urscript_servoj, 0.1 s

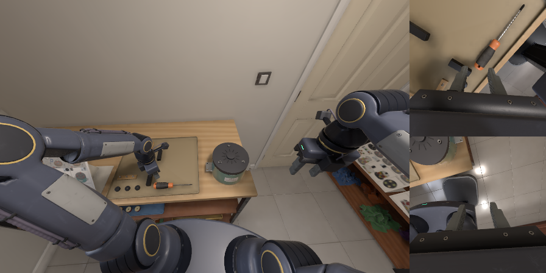R joints -6 -15 5 106 -18 92 11, 282 -263 1223, 0 0 -100, 0 -100 0, 48. L joints 18 13 8 125 -32 44 -36, 342 282 986, 0 0 -100, -77 -63 0, 39. Torso joints 580. Base. Camera 50 9 1593, 67 7 -74, 11 -99 0
servoj([-0.1024, -0.2558, 0.0903, 1.8579, -0.3189, 1.6059, 0.1892]) # right
rq_move(145) # right
servoj([0.3059, 0.2185, 0.1472, 2.1796, -0.5614, 0.7635, -0.6354]) # left
rq_move(164) # left
set_torso([0.580])
set_base([0.000, 0.000, 0.0000])

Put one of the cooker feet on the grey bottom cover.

servoj([0.4502, 0.2037, 0.0811, 2.1806, -0.5429, 0.7004, -0.8423]) # left
